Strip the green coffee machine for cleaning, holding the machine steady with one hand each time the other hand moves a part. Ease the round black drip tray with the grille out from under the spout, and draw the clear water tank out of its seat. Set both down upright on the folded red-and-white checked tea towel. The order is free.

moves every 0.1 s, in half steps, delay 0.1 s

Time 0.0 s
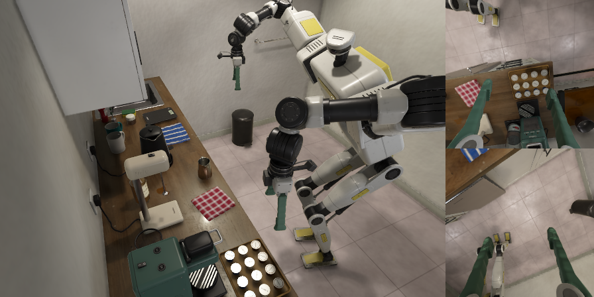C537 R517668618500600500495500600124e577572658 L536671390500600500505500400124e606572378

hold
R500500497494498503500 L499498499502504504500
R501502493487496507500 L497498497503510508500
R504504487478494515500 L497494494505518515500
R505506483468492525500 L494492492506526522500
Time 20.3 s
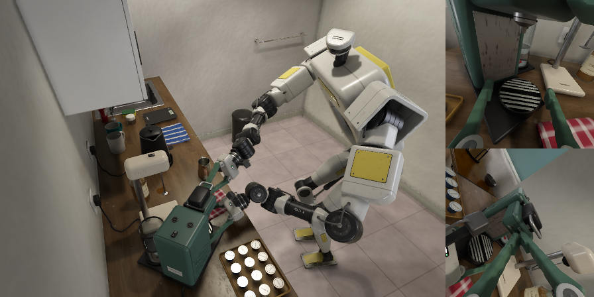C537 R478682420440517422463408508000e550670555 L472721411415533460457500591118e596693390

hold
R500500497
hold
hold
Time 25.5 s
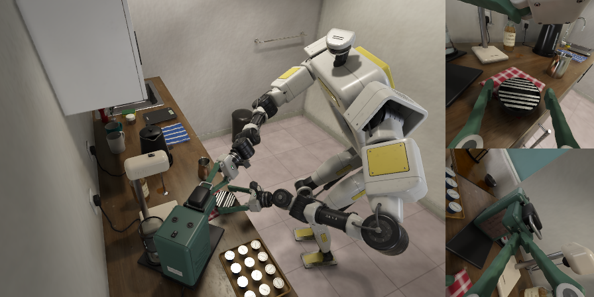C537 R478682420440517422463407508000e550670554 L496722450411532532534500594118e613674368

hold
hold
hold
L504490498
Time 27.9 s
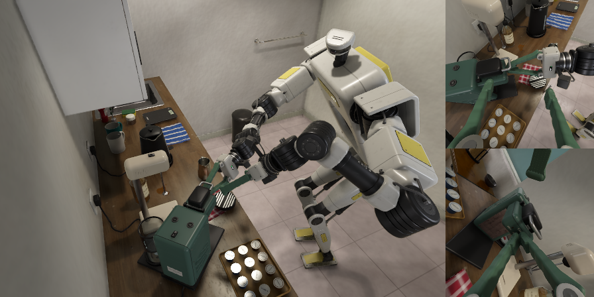C537 R478682420440517422463407508000e550670554 L504664416443576533566518573118e604635359

L470480488493496493500e457470514
L466478487493494496500e465452511
R497500497 L464478485494492495500e466448512
L464478485493492493500e465448517
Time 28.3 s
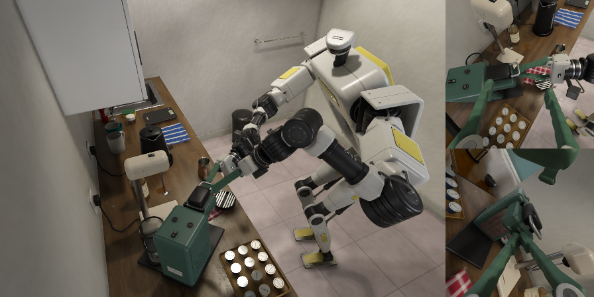C537 R478682420440517422463407508000e550670554 L497659413446580527564518575118e596626362

L463480487493494493500e467446518
L459480486493492493500e467444521
L443474479493488493500e454434534
L428472474491486489460e439424550
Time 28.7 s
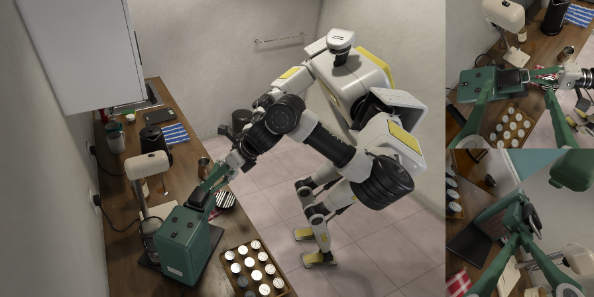C537 R478682420440517422463407508000e550670554 L487654410449584519560519578118e587613368

L420476474491484489460e434422561
L416484476494480489460e431426573
L416498476497478489500e429438581
L417512480500478492460e434454581
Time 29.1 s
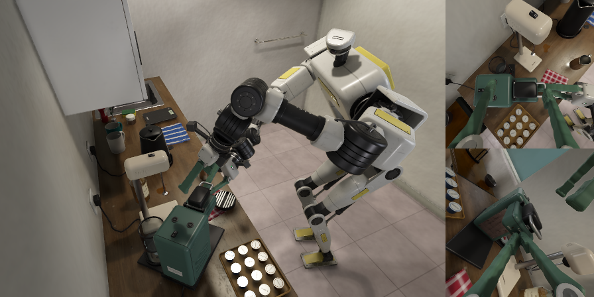C537 R478682420440517422463407508000e550670554 L470650404456589510551516585095e572597384

R499500499 L420526483501480493460e437470584
R503500503 L423542485505480494462e436490585
R506500508 L426556491508478497500e435510584
R513502507 L433560495510478498500e439528580
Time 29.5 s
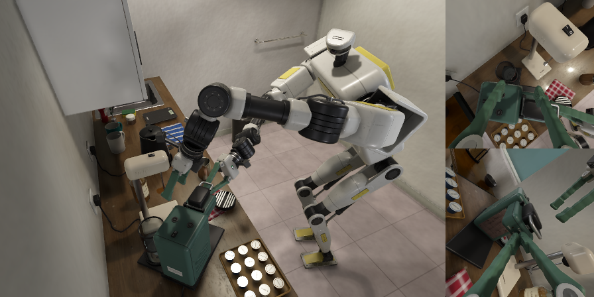C537 R479682421440517422463407508000e549670555 L453657401460591507537510592055e557594403

R518502501 L443558496510482498500e443542575
R518500495 L449556496508484500500e447556574
R517500491 L453556494507484498500e453568571
R512502487 L456554497507486498500
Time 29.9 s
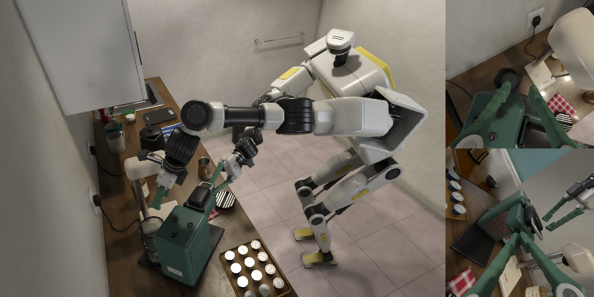C537 R483682420440517422463407508000e550672556 L442669399460591508525502597042e545606421

R505500486 L467542500504492501500e484548520
R501500487 L483534498501496501500e498516493
R500498492 L494520497501496501500e504500487
Le504498493
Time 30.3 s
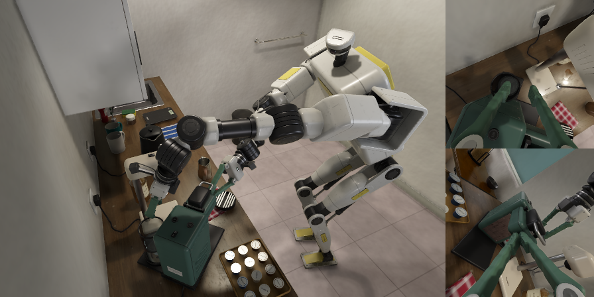C537 R483682418440517422463407508000e551671553 L438676399460591508521500598042e543611422

L497502500
hold
hold
hold
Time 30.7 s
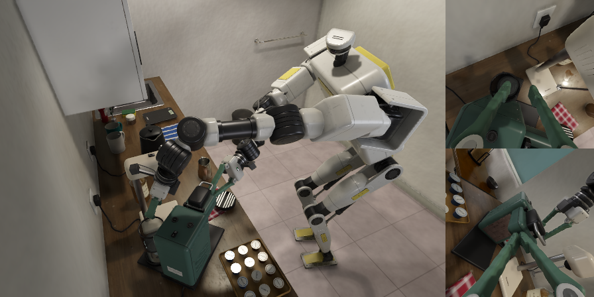C537 R483682418440517422463407508000e551671553 L437676399460591508520500598042e543611422

hold
hold
R500500500
hold
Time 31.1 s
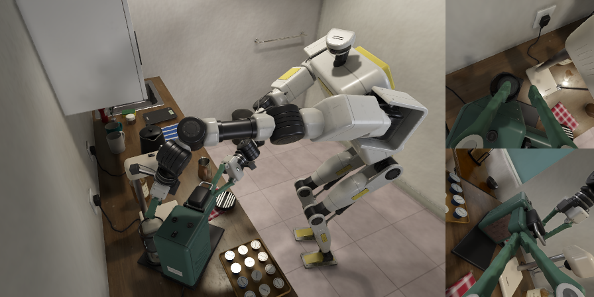C537 R483682418440517422463407508000e551671553 L437676399460591508520500598042e543611422

hold
L499508499
L499520499
R499500499 L499534499
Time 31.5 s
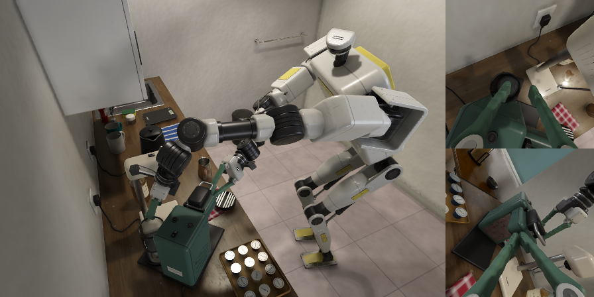C537 R483682418440517422463407508000e551671553 L437678399460591508520500598042e543613422

L499542499
L500542500
L500538500
L500536500
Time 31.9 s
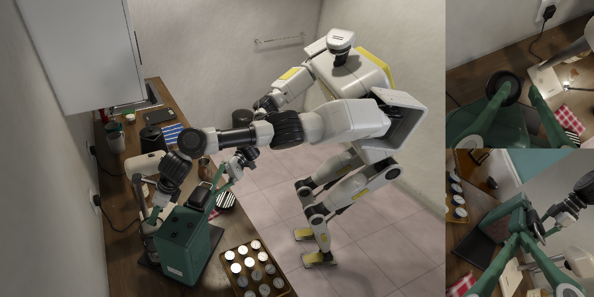C537 R483682418440517422463407508000e551671553 L437687399460591508520500598042e543616420

L500534500
R500500500 L500528500
L500524500
L499514499
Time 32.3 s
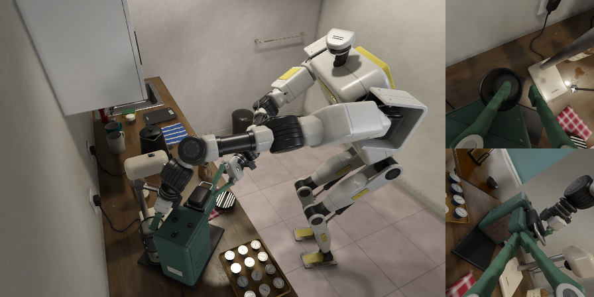C537 R483682418440517422463407508000e551671553 L437694399460591508520500598042e543619419

R499500499
hold
L500500500500500500460
R500500500 L500500500500500500460
L500500500500500500460
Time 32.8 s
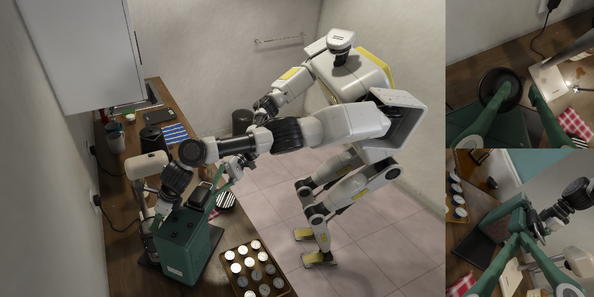C537 R483682418440517422463407508000e551671553 L437694399460591508520500598042e543620420

R499500499 L500500500500500500460
hold
L500500500
hold
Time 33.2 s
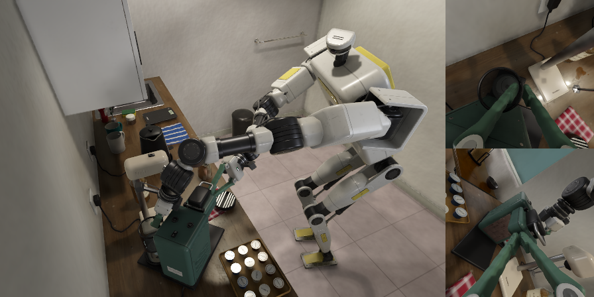C537 R483682418440517422463407508000e551671553 L437694399460591508520500598003e543620420

hold
R500500500
hold
hold
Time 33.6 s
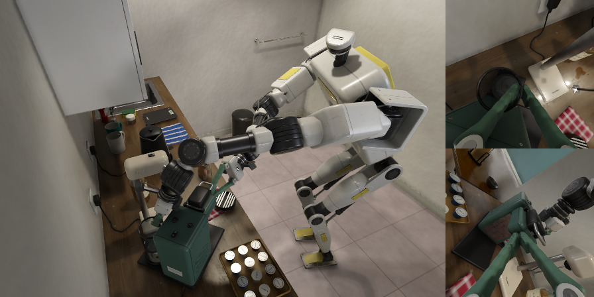C537 R483682418440517422463407508000e551671553 L437694399460591508520500598002e543620419

R500502497
hold
L500498500497500500500
L503496503493500502500
L504496507492500503500
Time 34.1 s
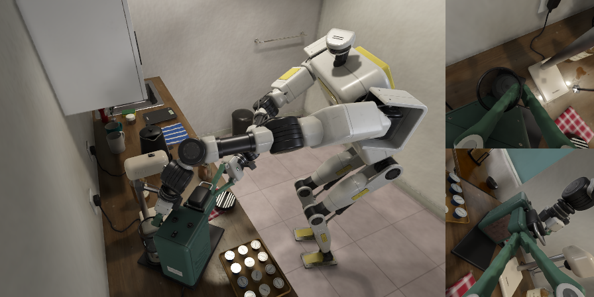C537 R483682418440517422463408508000e551671553 L437694400459591506520502598002e544618418

R501500499 L506492511492502503500e512474476
L506490511490502505500e513480474
R500500500 L505488510492500503500e511480480
L502486504499500499500e500490503
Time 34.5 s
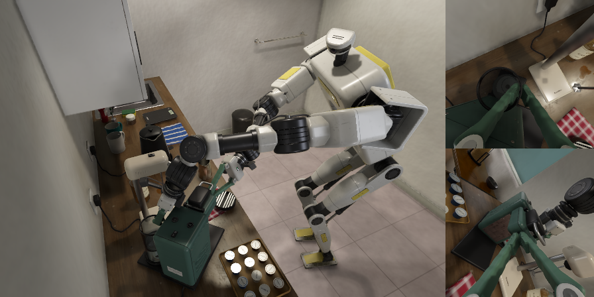C537 R483682418440517422463408508000e551671554 L438694401457590501520509598002e546614413

Re500502497 L500486497506500497500e489508520
L498482493508500497500
L497478492510500495500
R503500500 L500486492506500497500
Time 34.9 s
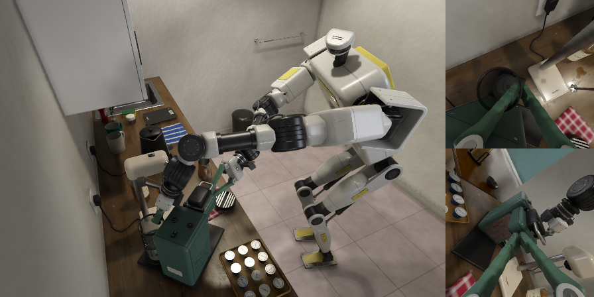C537 R483682418440517422463408508000e551671554 L438692400460591507521502598002e543618420

L493478493503500500500
R500500500 L496480493
L499480499
hold
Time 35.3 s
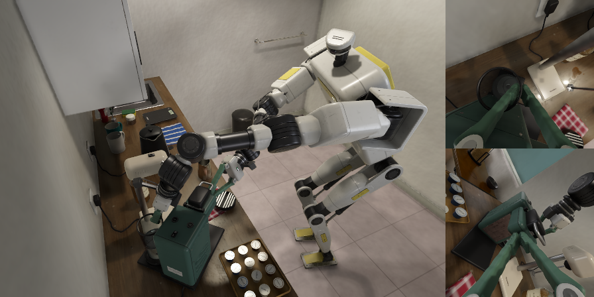C537 R483682418440517422463408508000e551671553 L437688399461591509521500598002e542619422

hold
hold
hold
L503494511499508501500e500500506
